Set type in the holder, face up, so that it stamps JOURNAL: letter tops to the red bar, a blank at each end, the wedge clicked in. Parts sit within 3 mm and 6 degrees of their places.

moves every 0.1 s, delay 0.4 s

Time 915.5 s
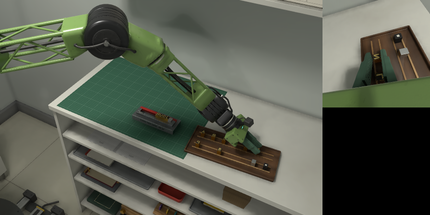C540 R595725453575558467459500409016e463611464

hold
R500488500
R499475500
R493465503
R485465506
R472474513500501500500
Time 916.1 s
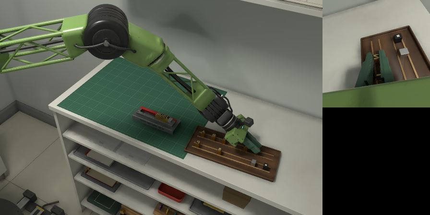C540 R595725453575558467459500409016e463611464

R459487518500502500500
R453496521
R452499521500502501500
R451500521
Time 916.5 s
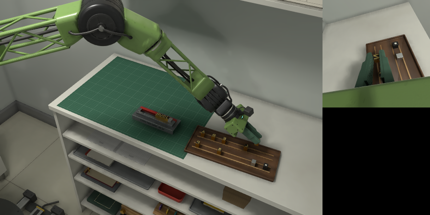C540 R592712454575557467459500409016e460598465

R451501522
R451500521500502500500
R452501522
R452500522
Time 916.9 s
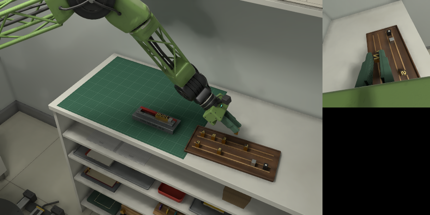C540 R573708463574557465457500409016e453582472

R451500521499502501500
R451500521
R452501522
R452501522500501500500
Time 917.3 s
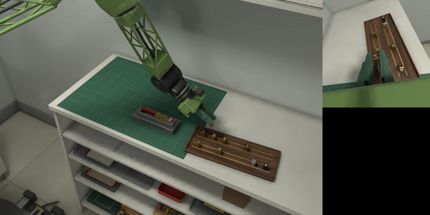C540 R551708473574557464456501410016e447572481

R451500521500502500500
R452500521500502501500
R454501520
R462504517
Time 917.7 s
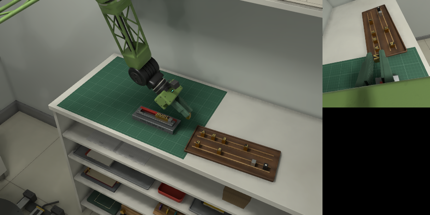C540 R530707482573557463455500411016e441564492

R471508514499501500500
R481514509
R490516505500501500500
R496511501
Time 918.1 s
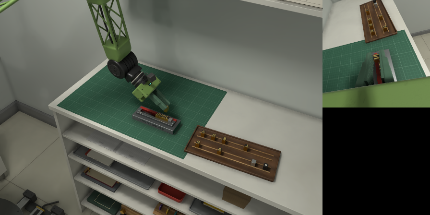C540 R509707491572558462453500412016e434559503

R499504500
hold
hold
R500505500
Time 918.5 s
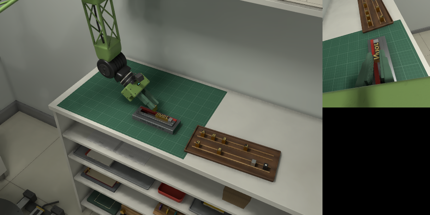C540 R500712496572557461452500412016e432563510

R500509500
R501510500
R501509500
R500508500
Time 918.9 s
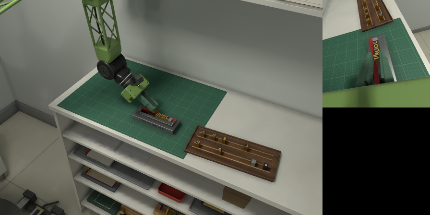C540 R499713496572558461452500412016e433563510

R501507500
R501505500
R501505499
hold
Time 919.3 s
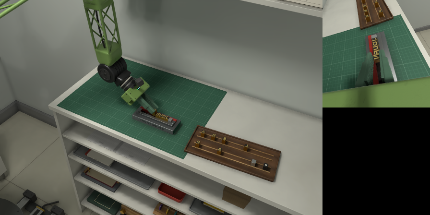C540 R499717496572558461452500412016e435567511

hold
hold
R500500500500500500510
R500500500500500500508
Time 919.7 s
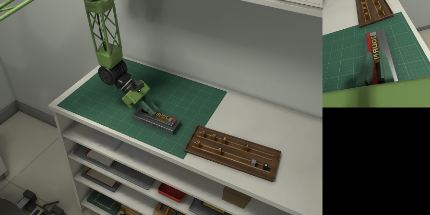C540 R500720495572558461452500412016e436570511

hold
hold
R501494500500500500504
R501484500
R509479496500500500506
